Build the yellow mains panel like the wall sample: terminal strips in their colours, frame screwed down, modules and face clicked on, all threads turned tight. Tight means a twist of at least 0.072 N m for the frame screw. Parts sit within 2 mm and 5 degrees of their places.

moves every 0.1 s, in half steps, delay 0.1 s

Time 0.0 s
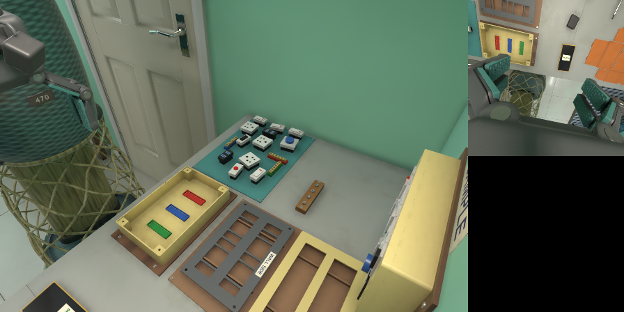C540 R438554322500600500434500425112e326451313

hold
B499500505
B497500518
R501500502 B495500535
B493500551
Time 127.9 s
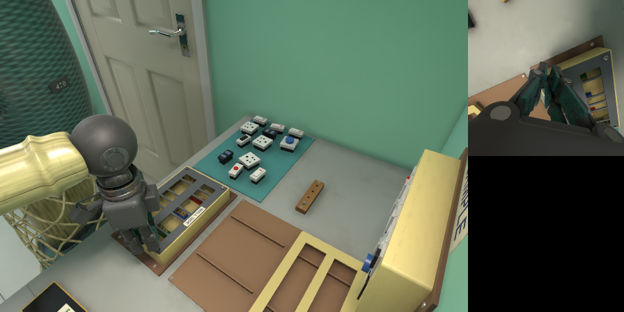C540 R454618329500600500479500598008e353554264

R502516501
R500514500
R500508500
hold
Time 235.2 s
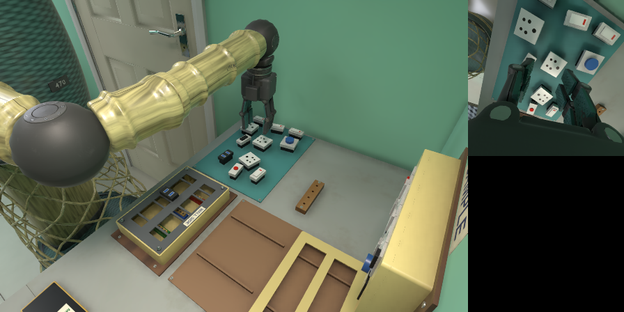C540 R516613425499600500590501456050e442557330

R564518562499494496500e535504581
R543532542e522518557
R522536518501498498500e509518527
R505532503e502518507
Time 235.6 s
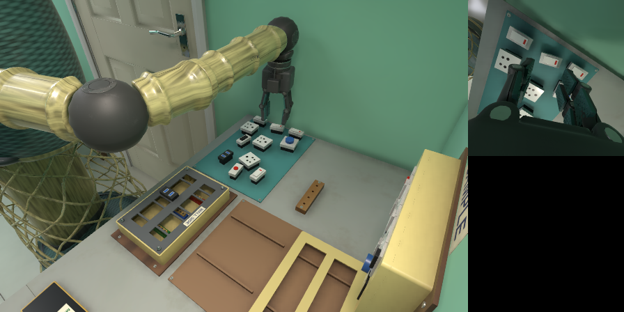C540 R529617438499600499592500460050e450558348

R501514498
hold
hold
hold
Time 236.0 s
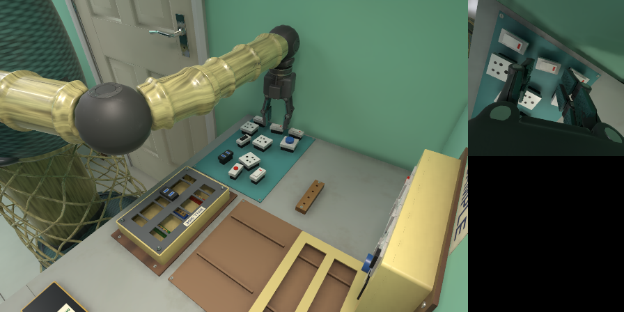C540 R530621439500600500592500461050e451561348

hold
hold
R498500499
hold
R501500498
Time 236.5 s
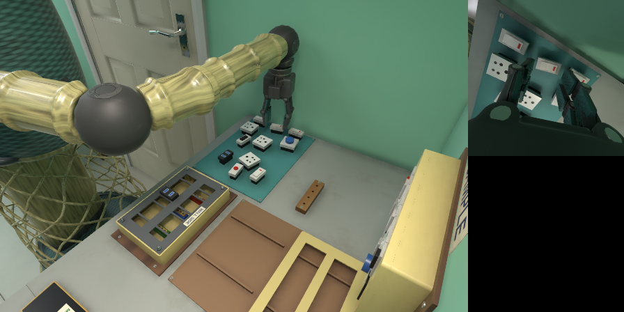C540 R530621439500600500592500460050e450561348

hold
hold
R498510501
R498522501
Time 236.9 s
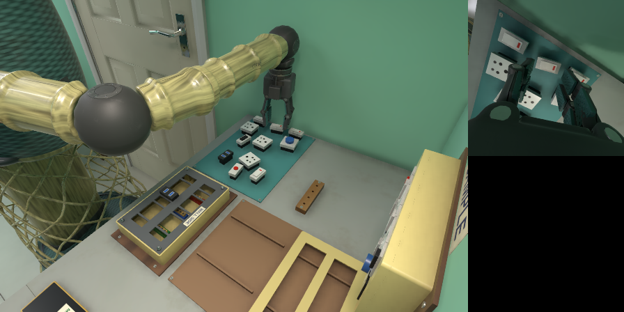C540 R530621438500600500592500460050e450561348

R499528502
R499524502
R499514502e499514502
hold
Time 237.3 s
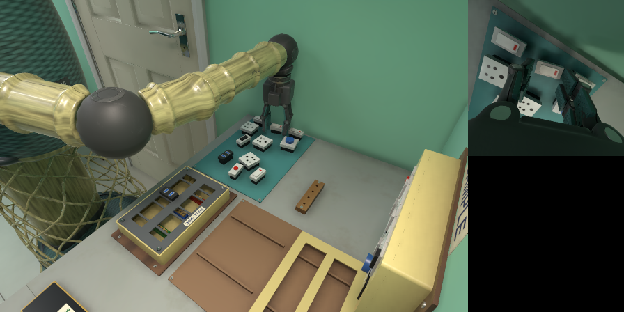C540 R529627439500600500592500460050e450563348

R500500500
R500500500500500500460
R500500500500500500460
R500498500500500500460
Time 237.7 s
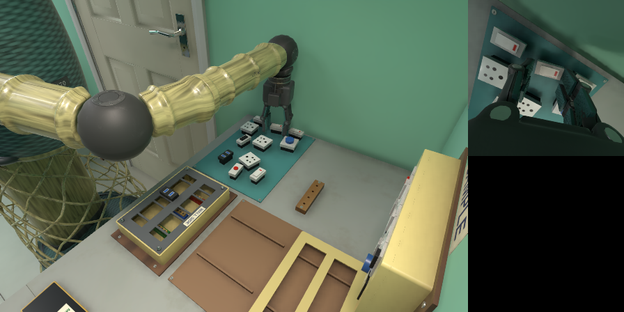C540 R529627439500600500592500460050e450564348

R500498500500500500490
R500500500500500500490
R500500500500500500490
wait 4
R499484502
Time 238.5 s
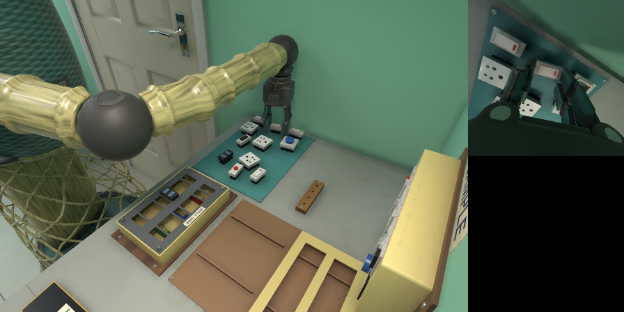C540 R529627439500600500592500460043e450564348

R499466502
R498448499e499476496
R495440495e500474494
R488440482500502500500e495470480
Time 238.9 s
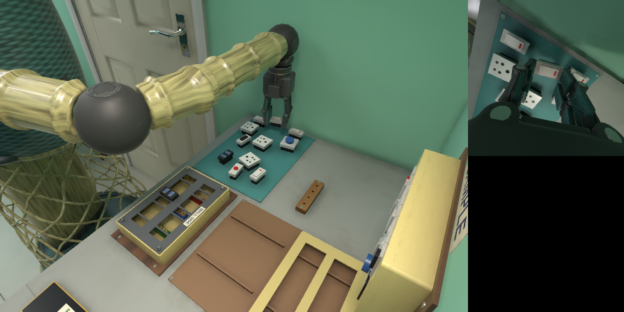C540 R529619439500600500592500460043e450560348

R477446469e487470462
R459464444500504500500e476482434
R445484426499508502500e462496416
R440494414499508502500e454502407
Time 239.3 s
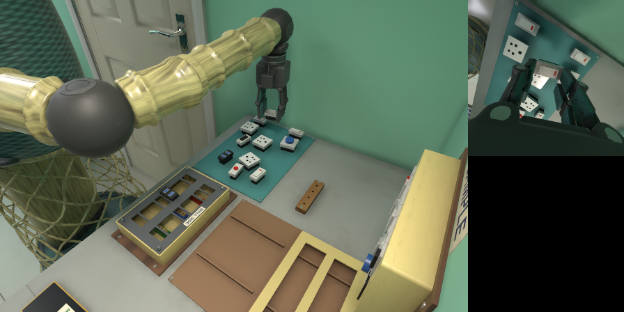C540 R524610432501600500591499459043e447555339

R438500414499508502500e449506408
R438502414499508502500e446504412
R437502416501508502500e444502415
R438502414501508502500e437502416
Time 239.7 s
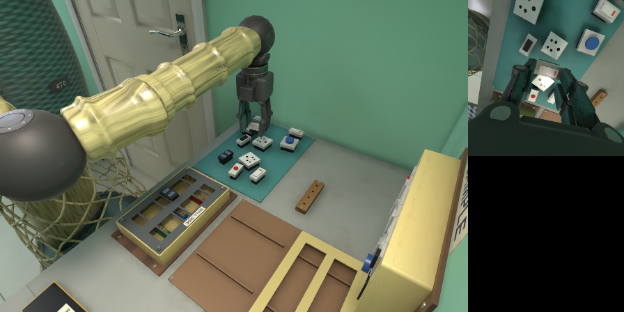C540 R509609411501600500588499453043e436555319

R438500414499508502500e434504419
R437498416500508500500e431498422
R437506416499506502500e428504426
R440500414499506502500e425500429
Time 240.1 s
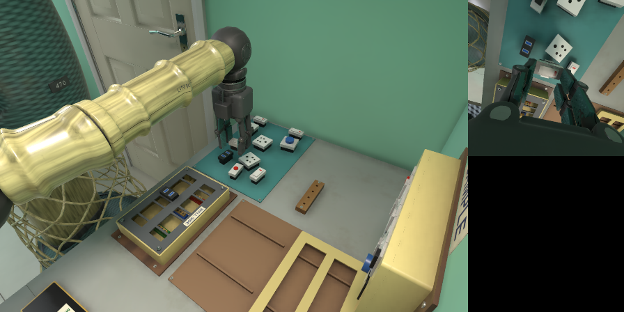C540 R496609393501600500585499448043e422555301

R440498414499508502500e419498429
R437500416499508502500e416502433
R439500416499508502500e417498439
R445512426499506502500
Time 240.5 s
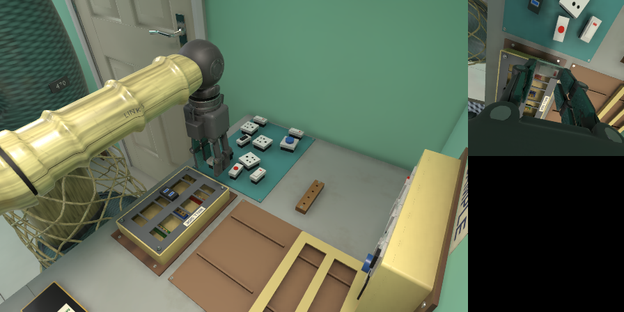C540 R482609374501600500582500443043e404555286

R454516438499506502500e434510460
R472526464
R493532488
R500524500
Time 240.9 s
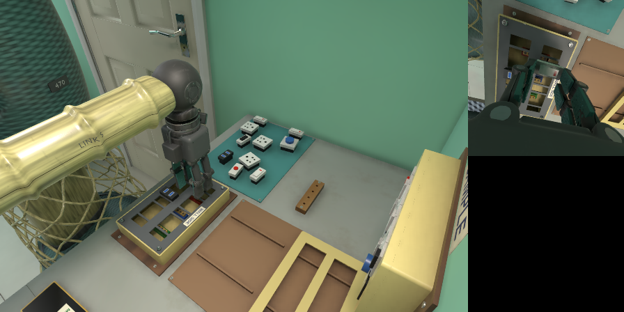C540 R474614363500600500580500440043e390557278

hold
hold
R500498500
hold
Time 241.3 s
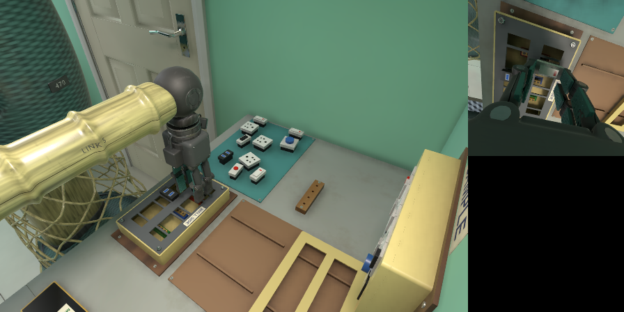C540 R474615363500600500580500440043e390558278

hold
R501498502
hold
hold
hold
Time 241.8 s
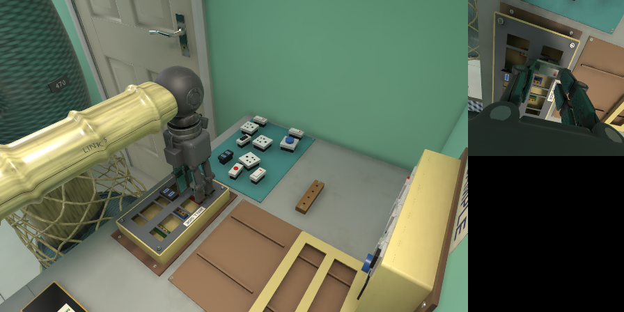C540 R475615363500600500580500440043e391558278

R499506502
R499514502
R500520500
R500524500e498518499
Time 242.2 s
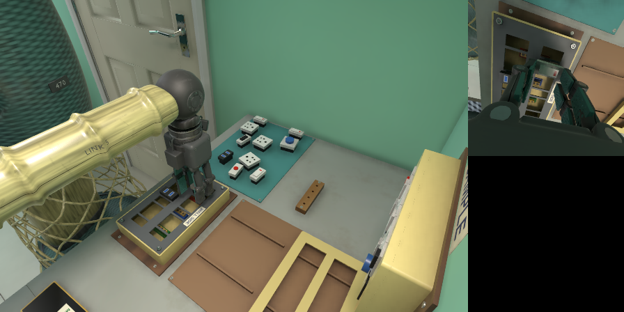C540 R474617364499600500580500440043e391559278

R500526500501500498500
R500524500
R500522500
R500528500
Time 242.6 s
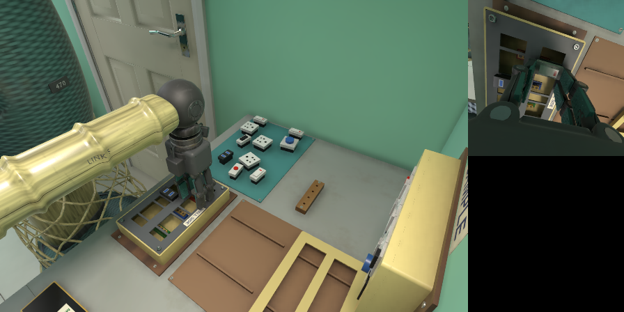C540 R474621363500600500580500440043e390561278

hold
R500528500
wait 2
R500520500
R500512500
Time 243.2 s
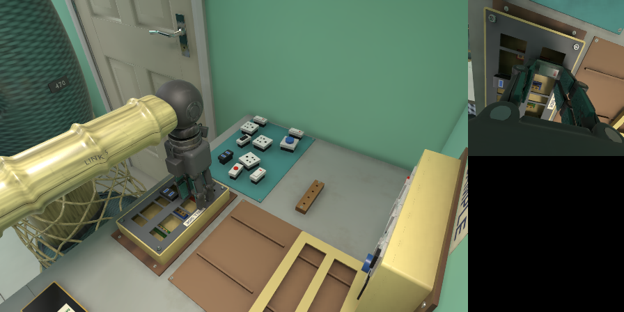C540 R474621363501600501580500440043e390561277

R500504500e505502503
R499496502e505500503
Re505498503
hold
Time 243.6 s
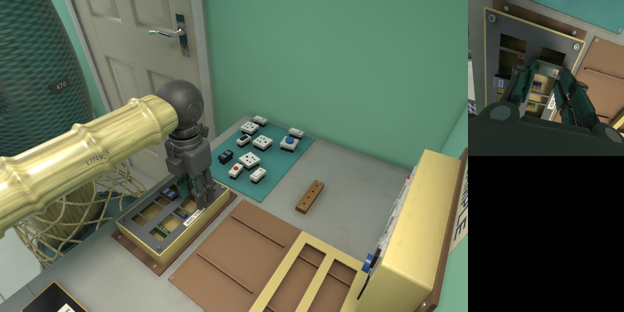C540 R474621363501600501580500440043e390561277

hold
hold
R499494502498500501510
R500494500498500501507
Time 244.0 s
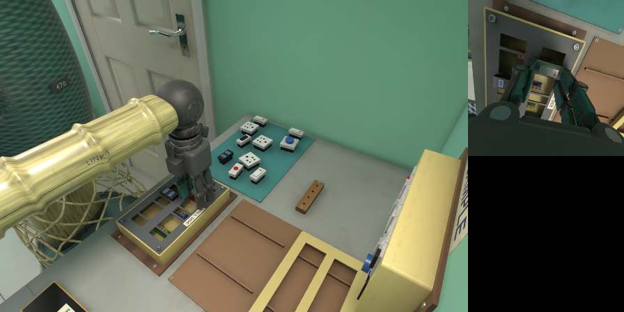C540 R474621363500600501580500440043e390561277

hold
hold
R499494502
R499478502
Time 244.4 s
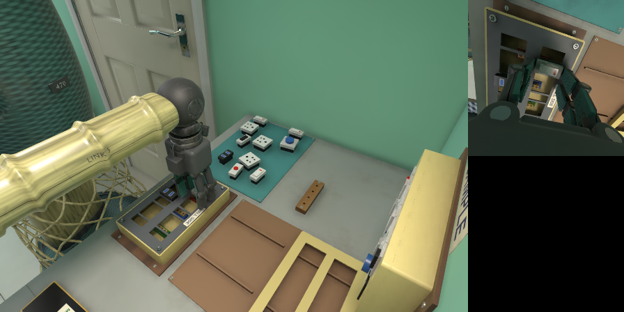C540 R474620363500600500580500440050e390561278

R506468516e514490508
R518468542e536492520
R529480570e564492539
R539490589e576496549
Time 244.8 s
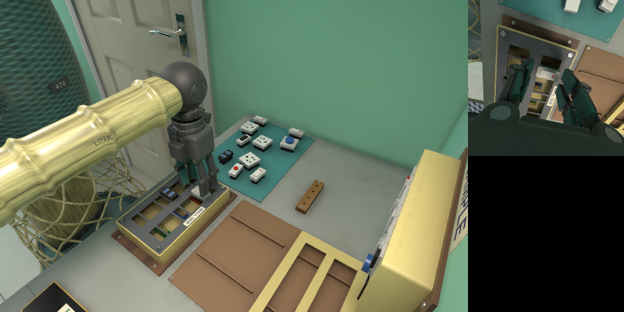C540 R477614369500600500580500440050e394558280

R540496599e585498561
R540500599e582502565
R543500598e581504571
R542500600e576502571
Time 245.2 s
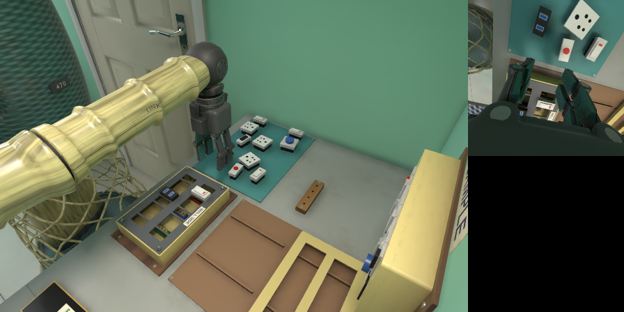C540 R486613390499600500580500440050e412558292

R540500599e570502572
R540500599e569502578
R540500599e566500581
R540502599e561502582
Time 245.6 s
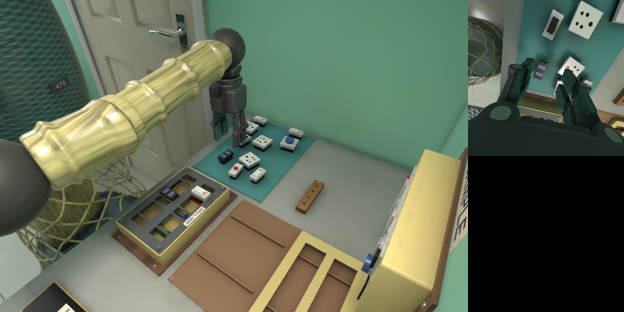C540 R495614412499600500580500440050e428558309

R543498598e556502585
R541500597e554500586
R538508593e545502582
R530524576e536514569
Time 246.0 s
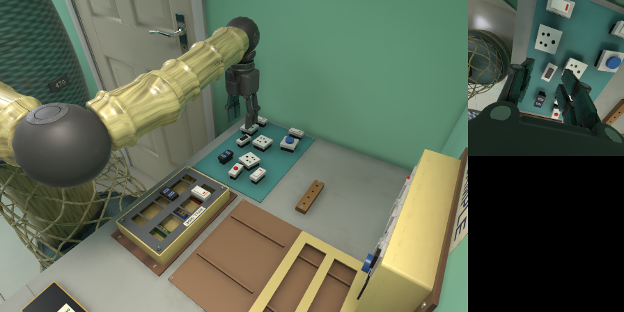C540 R503613430499600500580500440050e441558328

R522528549e521516547
R509540521
R503526503
hold
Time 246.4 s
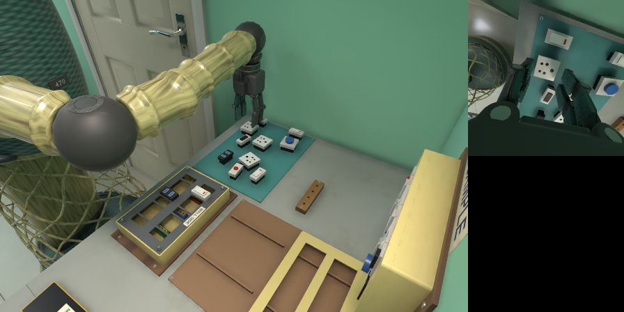C540 R508619442499600500580500440050e447561339

R501502498
hold
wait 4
R498500499
hold
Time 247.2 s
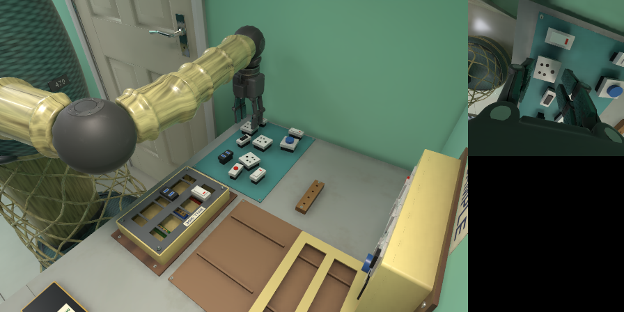C540 R508621442500600500580500440050e446562339

hold
hold
R502510501
R503520503
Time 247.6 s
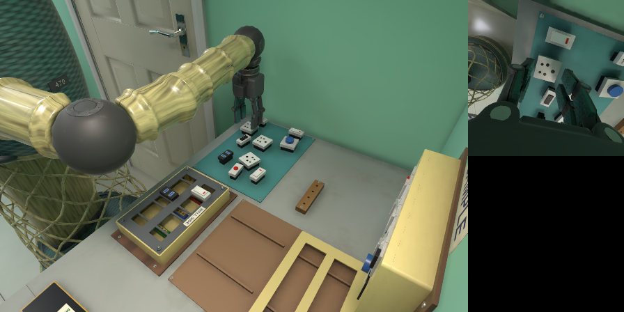C540 R508622442500600500580500440050e446562338

R503526503
R501524502
R500514500e498514499
hold
